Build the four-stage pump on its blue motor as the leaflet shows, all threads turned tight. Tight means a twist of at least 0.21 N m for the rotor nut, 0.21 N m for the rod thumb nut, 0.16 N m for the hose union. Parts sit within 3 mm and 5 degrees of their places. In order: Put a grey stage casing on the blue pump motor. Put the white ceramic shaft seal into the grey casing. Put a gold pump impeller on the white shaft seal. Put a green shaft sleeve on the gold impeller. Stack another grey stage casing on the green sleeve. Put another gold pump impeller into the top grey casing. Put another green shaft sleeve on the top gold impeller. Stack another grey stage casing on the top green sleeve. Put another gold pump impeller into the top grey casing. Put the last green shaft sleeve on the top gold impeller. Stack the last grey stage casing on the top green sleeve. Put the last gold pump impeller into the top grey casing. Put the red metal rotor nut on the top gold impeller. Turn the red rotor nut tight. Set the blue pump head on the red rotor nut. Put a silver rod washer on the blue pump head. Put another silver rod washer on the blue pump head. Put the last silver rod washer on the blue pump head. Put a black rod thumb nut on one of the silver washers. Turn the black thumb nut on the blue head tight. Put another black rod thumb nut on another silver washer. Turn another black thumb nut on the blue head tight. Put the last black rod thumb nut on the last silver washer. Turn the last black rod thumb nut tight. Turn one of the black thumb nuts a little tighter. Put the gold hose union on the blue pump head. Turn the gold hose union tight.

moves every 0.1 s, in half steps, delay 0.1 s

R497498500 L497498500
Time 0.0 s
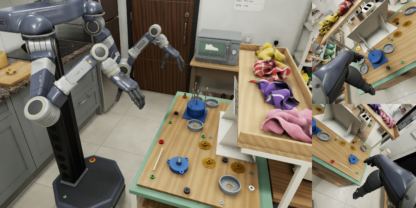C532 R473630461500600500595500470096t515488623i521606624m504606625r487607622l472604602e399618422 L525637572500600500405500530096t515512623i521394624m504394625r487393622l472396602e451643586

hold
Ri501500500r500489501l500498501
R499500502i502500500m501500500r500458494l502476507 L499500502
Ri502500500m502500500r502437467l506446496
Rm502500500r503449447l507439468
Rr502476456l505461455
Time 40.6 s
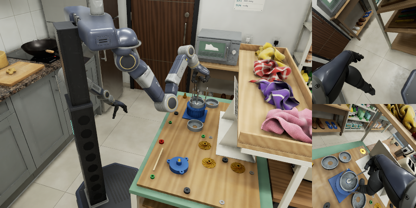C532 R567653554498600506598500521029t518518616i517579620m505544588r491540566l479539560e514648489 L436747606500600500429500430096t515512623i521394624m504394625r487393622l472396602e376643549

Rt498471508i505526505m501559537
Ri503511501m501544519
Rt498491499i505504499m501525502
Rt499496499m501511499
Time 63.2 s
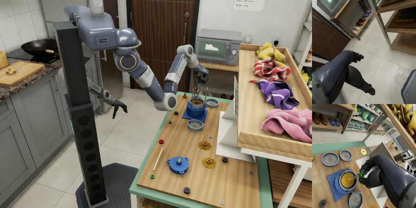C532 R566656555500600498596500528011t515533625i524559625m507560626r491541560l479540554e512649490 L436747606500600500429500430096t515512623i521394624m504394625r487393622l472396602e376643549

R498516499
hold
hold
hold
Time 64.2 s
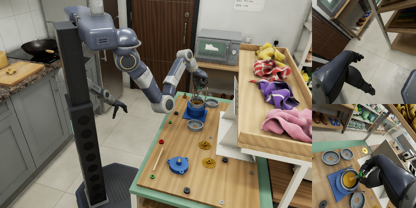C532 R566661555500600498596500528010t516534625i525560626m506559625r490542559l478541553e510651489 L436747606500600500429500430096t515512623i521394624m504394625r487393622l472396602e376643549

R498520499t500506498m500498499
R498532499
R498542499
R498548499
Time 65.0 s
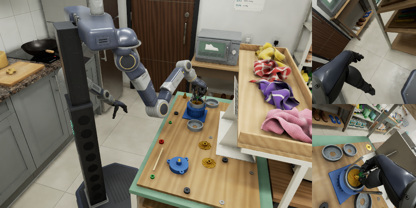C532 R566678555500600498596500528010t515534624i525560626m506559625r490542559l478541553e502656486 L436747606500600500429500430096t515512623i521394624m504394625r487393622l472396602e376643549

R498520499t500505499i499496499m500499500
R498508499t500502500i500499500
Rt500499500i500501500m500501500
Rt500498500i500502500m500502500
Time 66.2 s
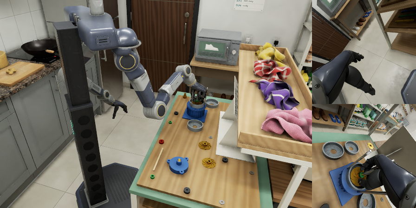C532 R566682555500600498596500528024t515528625i524567626m506566625r490540564l479539557e500656486 L436747606500600500429500430096t515512623i521394624m504394625r487393622l472396602e376643549

Rl500500502
Ri500499499
hold
R498496499
R498486499
R498470499
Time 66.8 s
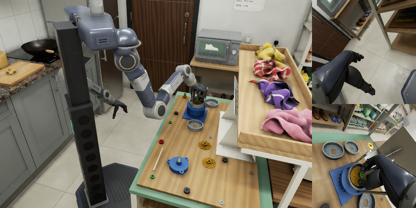C532 R566680555500600498596500528023t515528625i524566625m507566625r490540566l478539560e501656486 L436747606500600500429500430096t515512623i521394624m504394625r487393622l472396602e376643549

R498444499
R498422499e541480510
R499406502e550472515
R500402503e554464523
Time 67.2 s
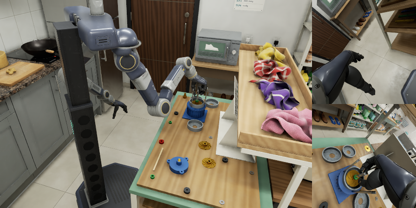C532 R566665555501600498596500528023t515528625i524566625m507566625r490540566l478539560e508652488 L436747606500600500429500430096t515512623i521394624m504394625r487393622l472396602e376643549

R502418523500498500500
R507444545t500496500i500504500m500504500
R514472571499496502500t500487500i500513500m500513500
R517498591498492499500t500480500i500520500m500520500
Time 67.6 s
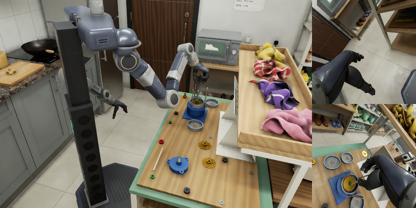C532 R568652565500600498596501529032t515523625i524570625m507571625r490540566l478539560e518643497 L436747606500600500429500430096t515512623i521394624m504394625r487393622l472396602e376643549

R517522596498492499500t500475500i500525500m500525500
R517540591500492500500t500474499i500526500m500526500
R516558582501492498500t500479498i500519499m500520500
R514568571500494497500
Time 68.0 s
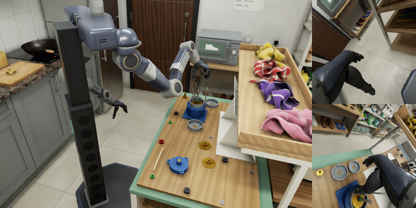C532 R572660585500600497594501535095t515492624i524603625m507602626r490540566l478539560e520637508 L436747606500600500429500430096t515512623i521394624m504394625r487393622l472396602e376643549

R510570552500494497500i500503499
R506566533
R503568518i500503499
R501568508
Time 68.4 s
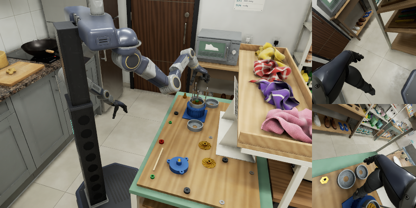C532 R574675594501600496593501538096t515488623i524606624m507606625r490540566l478539560e518636514 L436747606500600500429500430096t515512623i521394624m504394625r487393622l472396602e376643549

R499566502
R500564500
R498566499e494506498
R497562497
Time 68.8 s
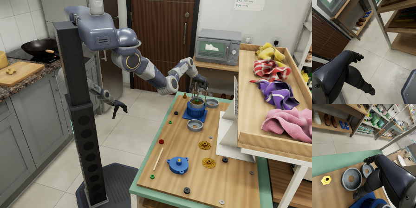C532 R574690595501600496593500538096t515488623i524606624m507606625r490540566l478539560e516638514 L436747606500600500429500430096t515512623i521394624m504394625r487393622l472396602e376643549

R500548497
R500532497
R500516497
hold
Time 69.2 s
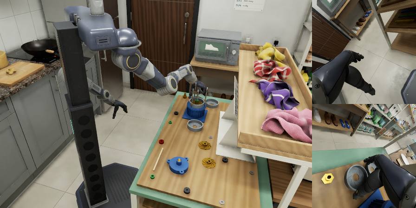C532 R574698594501600496593500538096t515488623i524606624m507606625r490540566l478539560e515638515 L436747606500600500429500430096t515512623i521394624m504394625r487393622l472396602e376643549

hold
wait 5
R500504497
R498510496
R497518497
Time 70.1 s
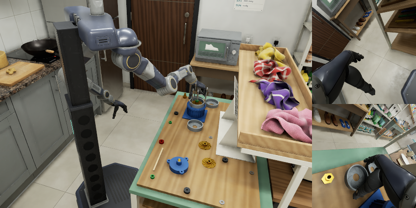C532 R574699594501600496593500538096t515488623i524606624m507606625r490540566l478539560e515639515 L436747606500600500429500430096t515512623i521394624m504394625r487393622l472396602e376643549

R497524497
R500522497502498501500
R500514497
R498506499
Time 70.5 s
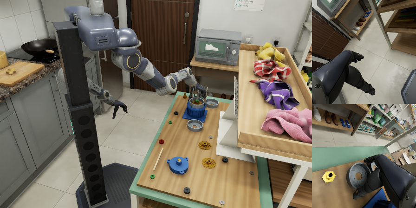C532 R574704594501600497592501539096t515488623i524606624m507606625r490540566l478539560e514639515 L436747606500600500429500430096t515512623i521394624m504394625r487393622l472396602e376643549

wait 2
Rt500504501i500496501m500496500
Rt500505501i500495501
Rt500505501i500494501m500495500
Rt500507501i500495500m500495500
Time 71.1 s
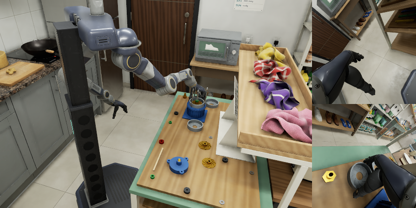C532 R574704594501600497592500539095t515492624i524601625m507602625r490540566l478539560e514639516 L436747606500600500429500430096t515512623i521394624m504394625r487393622l472396602e376643549

Rt500506500i500495500m500495500
Rt500505500i500498500m500495500
Rt500499500i500501500m500495500
Rt500506501i500497501m500498500
Rt500513502i499493501m500496500r500500497l501500498
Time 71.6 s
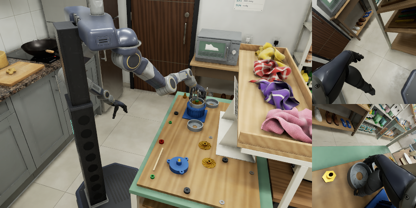C532 R574704594501600497592500539089t515494624i524599625m507597625r490540566l478539560e514639516 L436747606500600500429500430096t515512623i521394624m504394625r487393622l472396602e376643549

Rt500519502i499491501m500495500
Rt500517502m500493500r500500497l501500497
Rr500500497l501500497
hold
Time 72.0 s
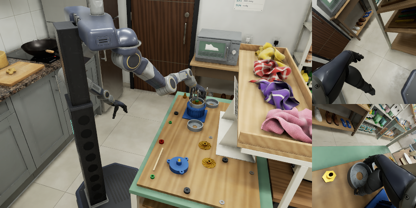C532 R574704594501600497592500539085t515497625i524597625m507597625r490540563l479539557e514639516 L436747606500600500429500430096t515512623i521394624m504394625r487393622l472396602e376643549

Rt501516501r500500497l500500498
Rr500500497l500500498
hold
Rr500501497l500501498
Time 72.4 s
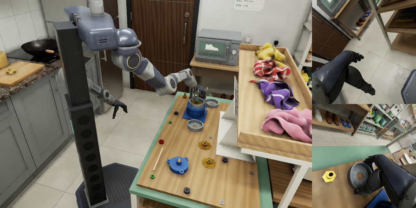C532 R574704594501600497592500539085t515497624i524597625m507597625r490540559l479539554e514639516 L436747606500600500429500430096t515512623i521394624m504394625r487393622l472396602e376643549

R500496497
R500486497
R497472497i500491501r500501499l500501499
R498448499
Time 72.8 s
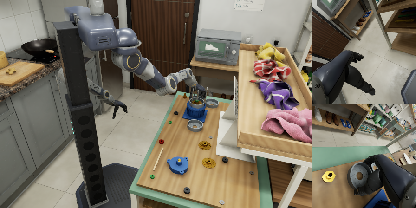C532 R574702594501600497592500539085t515497624i524597625m507597625r490541557l479540552e514639515 L436747606500600500429500430096t515512623i521394624m504394625r487393622l472396602e376643549

R500424497
R498406496r499501499l500501499
R498400493
R498398490
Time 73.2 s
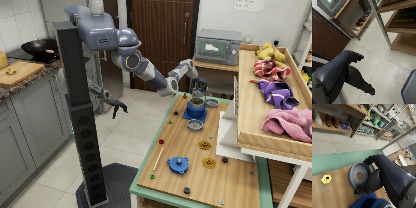C532 R574682594501600497592500539085t515497624i524597625m507597625r490542556l478542551e517638512 L436747606500600500429500430096t515512623i521394624m504394625r487393622l472396602e376643549

R497398485500502500500e522480495
R495398481500504500500
R493400474499506502500
R492404462499506502500
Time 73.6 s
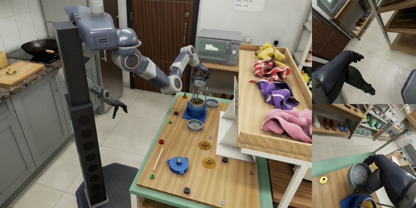C532 R573660590501600497593500536085t515497624i525597625m507597625r490542556l478542551e521634511 L436747606500600500429500430096t515512623i521394624m504394625r487393622l472396602e376643550

R489414450500506500500
R486434432500506500500
R483458414498506499500
R481484402497506500500
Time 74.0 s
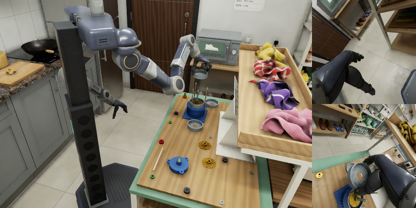C532 R570646576502600497595499532085t515497624i525597625m507597625r490542556l478542551e523636505 L436747606500600500429500430096t515512623i521394624m504394625r487393622l472396602e376643550

R480504401499506502500e485538439
R483512414499506502500e481536444
R486514432e478532457
R490518458500502500500e481524472
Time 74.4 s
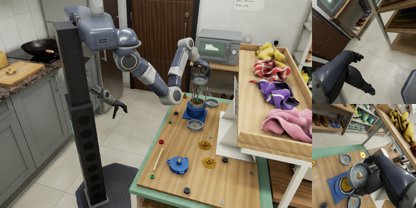C532 R567647557501600497596500528085t515497624i525597625m507597625r490542556l478542551e518644494 L436747606500600500429500430096t515512623i521394624m504394625r487393622l472396602e376643549

R494520482e485516483
R497514495
R498504499
hold
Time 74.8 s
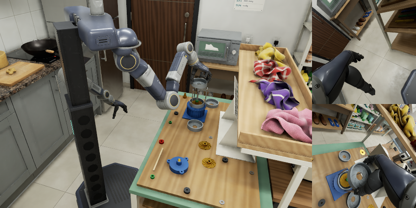C532 R566650555501600497596500528085t515497624i525597625m507597625r490542556l478542551e516646491 L436747606500600500429500430096t515512623i521394624m504394625r487393622l472396602e376643549

hold
R497500500499500502500i498491501r500501500
R499502502
R499506502
R498512499
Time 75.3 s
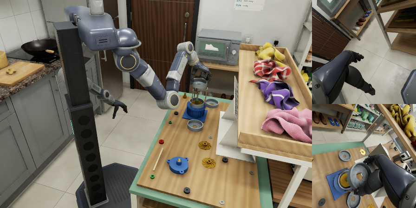C532 R566651555500600496596501528085t515497624i524597625m506597625r490543556l478542551e516646492 L436747606500600500429500430096t515512623i521394624m504394625r487393622l472396602e376643549

R498516499
R498516499
R498520499
R498526499
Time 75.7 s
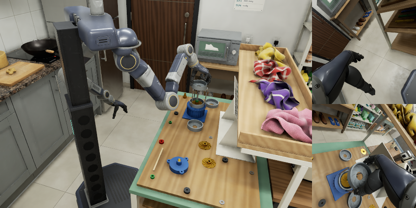C532 R566654555500600496596501528085t515497624i524597625m506597625r490543556l478542551e514648491 L436747606500600500429500430096t515512623i521394624m504394625r487393622l472396602e376643549

R498538499
R498552499
R498558499
R498558499
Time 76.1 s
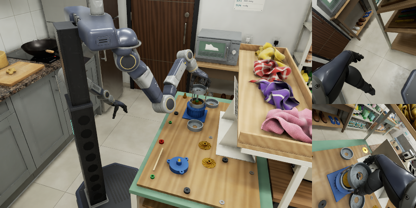C532 R566664555500600496596501528085t515497624i524597625m506597625r490543556l478542551e509652488 L436747606500600500429500430096t515512623i521394624m504394625r487393622l472396602e376643549

R498556499
R498552499
R498540499
R500524500t501511501i499493501m500494500
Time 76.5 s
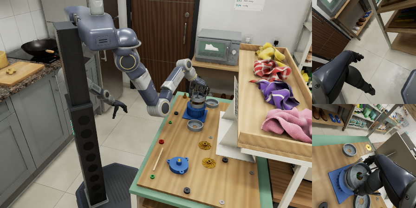C532 R566676555500600496596501528085t515497624i524597625m506597625r490543556l478542551e504655487 L436747606500600500429500430096t515512623i521394624m504394625r487393622l472396602e376643549

R498510499t500504500i500498500m500498500
Rt500499500i500501500m500501500
R498498499t500498500i500502500m500503500
Rt500497500i500503500m500504500
